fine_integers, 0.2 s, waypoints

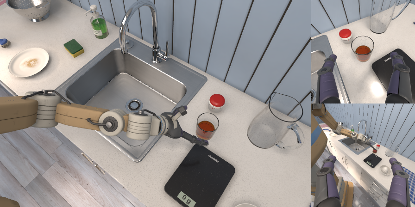R 340 -118 1364, 6 94 -34, 100 -5 5, 126, tips 0 -74 146, 0 74 147. L 523 428 1035, 76 22 -61, 28 -96 0, 126, tips 0 75 146, 0 -74 147. Camera 378 96 1725, 3 54 -84, 99 -12 -4
34025,-11781,136363,-14859,-14697,-10940,12610,0,-7437,14613,0,7361,14675,52295,42834,103457,-26834,-3858,-13305,12610,0,7451,14604,0,-7407,14654

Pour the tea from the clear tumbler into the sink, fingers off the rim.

34003,-11788,136367,-14857,-14702,-10952,12610,0,-7436,14613,0,7360,14675,52251,42875,103489,-26830,-3864,-13311,12610,0,7458,14600,0,-7410,14652
